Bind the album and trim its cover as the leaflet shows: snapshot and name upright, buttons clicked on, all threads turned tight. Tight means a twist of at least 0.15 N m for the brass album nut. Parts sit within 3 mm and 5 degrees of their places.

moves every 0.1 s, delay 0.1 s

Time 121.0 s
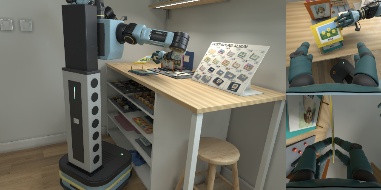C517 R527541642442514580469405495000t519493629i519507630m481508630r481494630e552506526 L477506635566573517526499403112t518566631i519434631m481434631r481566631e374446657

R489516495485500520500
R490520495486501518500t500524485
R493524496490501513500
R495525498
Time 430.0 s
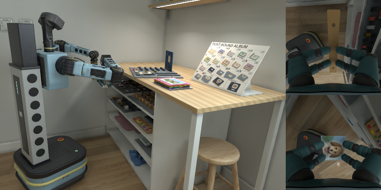C517 R436601638500600500595500470037t519473611i519527611m481527611r481473611e463560568 L401599689500600500592500539009t519513608i519487609m481487609r481513609e326529698

R499497500 L499497499
L499498499
hold
hold
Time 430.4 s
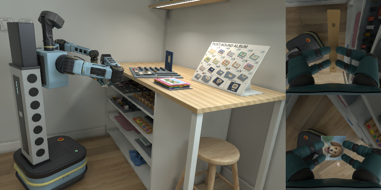C517 R436600638500600500595500470037t519473611i519527611m481527611r481473611e463560568 L401598689500600500592500539009t519513608i519487609m481487609r481513609e326529698

hold
R500497499 L500497499
R499492499e500493501 L500492499e501494500
R499486499e500487501 L499486499e501487500
R499479499e500480501 L499479500e501480500
R499473499e500476501 L499473500e501476500
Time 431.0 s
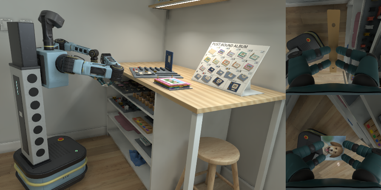C517 R436598638500600500595500470037t519473611i519527611m481527611r481473611e463556568 L401595689500600500592500539009t519513608i519487609m481487609r481513609e326526698

R500468499e500472502 L499468500e501473500
R500468500e500471502 L499467499e501472500
R500469500e500471501 L499469499e501472500
R499469500e500471501 L499469499e501471500
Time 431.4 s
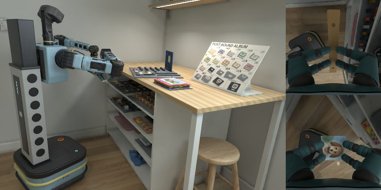C517 R436588638500600500595500470037t519473611i519527611m481527611r481473611e463547568 L401586689500600500592500539009t519513608i519487609m481487609r481513609e326517698

R499470499e500471501 L500470500e502471500
R499470499e500470501 L500469500e502471500
R499470499e500470501 L499470500e502471500
R500470500e500470501 L499470499e501471500
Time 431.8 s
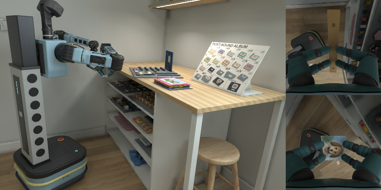C517 R436578638500600500595500470037t519473611i519527611m481527611r481473611e463538568 L401576689500600500592500539009t519513608i519487609m481487609r481513609e326507698

R500470500e500471501 L499470499e501471500
R499470499e500471501 L499470499e501471500
R499471499e500471501 L499470499e502472500
R499471499e500472501 L499471499e502472500
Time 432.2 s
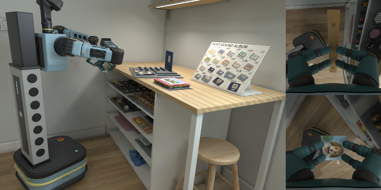C517 R436570638500600500595500470037t519473611i519527611m481527611r481473611e463531568 L401568689500600500592500539009t519513608i519487609m481487609r481513609e326500698

R499471499e500472501 L499471500e502472500
R500471499e500472501 L499472500e502472500
R499472500e500472501 L500472500e502472500
R499471500e500471501 L500471499e502472500
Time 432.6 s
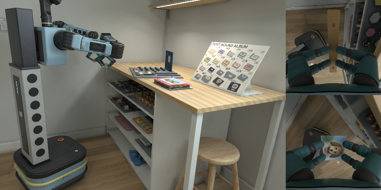C517 R436561638500600500595500470037t519473611i519527611m481527611r481473611e463522568 L401559689500600500592500539009t519513608i519487609m481487609r481513609e326491698

R499473499e500472501 L499473499e502473500
R500477499e500474500 L499477499e502475500
R500483499e500481500 L499483499e502481500
Re499489501
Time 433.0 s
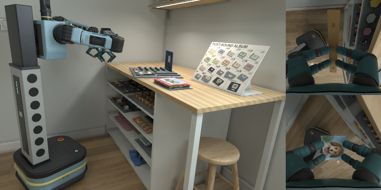C517 R436553638500600500595500470037t519473611i519527611m481527611r481473611e463513568 L401550689500600500592500539009t519513608i519487609m481487609r481513609e326482698

hold
hold
hold
hold
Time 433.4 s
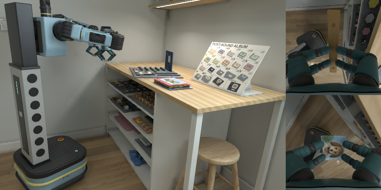C517 R436550638500600500595500470037t519473611i519527611m481527611r481473611e463510568 L401548689500600500592500539009t519513608i519487609m481487609r481513609e326479698

hold
B501496499
B502490498
B503483497
B503476496
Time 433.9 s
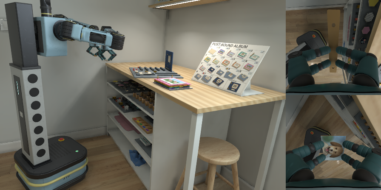C517 R438550637500600500595500470037t519473611i519527611m481527611r481473611e464510567 L404548688500600500592500538009t519513608i519487609m481487609r481513609e328479697

B505469494
B506463493
B507458492
R500499499 L500499499 B507452491
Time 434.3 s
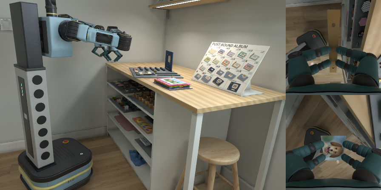C517 R454550625500600500595500468037t519473611i519527611m481527611r481473611e479510554 L420548677500600500593500536009t519513608i519487609m481487609r481513609e346479687

B508447490
B509442489
B510439488
B510436488
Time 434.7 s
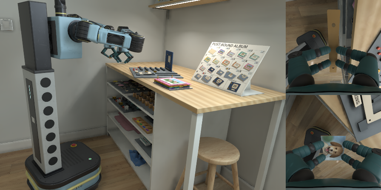C517 R473550610500600500594500465037t519473611i519527611m481527611r481473611e493510540 L441548662500600500594500534009t519513608i519487609m481487609r481513609e364479677

B510433487
B511431487
B511430487
B511430487
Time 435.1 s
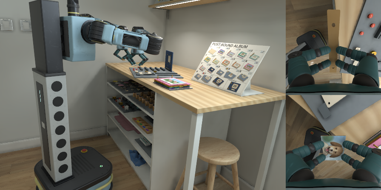C517 R502550585500600500592500461037t519473611i519527611m481527611r481473611e522510512 L473548639500600500596500529009t519513608i519487609m481487609r481513609e399479655

Rt500505498m500491495r500508497 B510431487
B510432487
B510433487
B510436488
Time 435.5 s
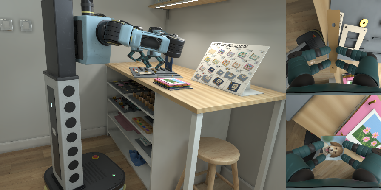C517 R525550564500600500591500458037t519473611i519527611m481527611r481473611e539510494 L497548619500600500597500526009t519513608i519487609m481487609r481513609e421479640

B510440489
B509444489
B508448490
B508453491
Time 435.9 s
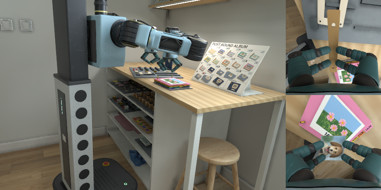C517 R548550541500600500589500454037t519473611i519527611m481527611r481473611e562510467 L523548597500600500597500522009t519513608i519487609m481487609r481513609e450479618

B507458492
B505464493
B504471495
B504478496
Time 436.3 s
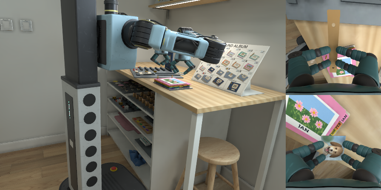C517 R560550528500600500588500453037t519473611i519527611m481527611r481473611e572510456 L536548585500600501598500520009t519513608i519487609m481487609r481513609e462479609

B503485497
B501492498
Li500506497
hold
